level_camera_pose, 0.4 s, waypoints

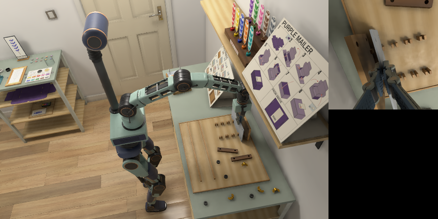R 319 1278 1020, 0 100 0, -99 0 -11, 3. Base. Camera 1399, -9 73 67, 99 12 0
R580819505500600500401500489003 B500500500

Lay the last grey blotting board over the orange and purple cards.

R572808504500600500401500490000
